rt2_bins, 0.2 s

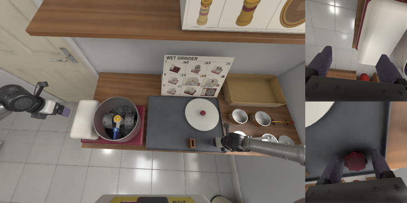R 240 -416 875, 0 0 -100, -5 -100 0, 62. L 370 459 1132, 0 0 -100, -5 -100 0, 94. Base. Head 0 69. Camera 216 0 1671, 36 0 -93, 0 -100 0

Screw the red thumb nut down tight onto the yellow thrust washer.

0 128 128 128 128 128 128 191 128 128 128 128 128 128 1 128 128 128 128 128
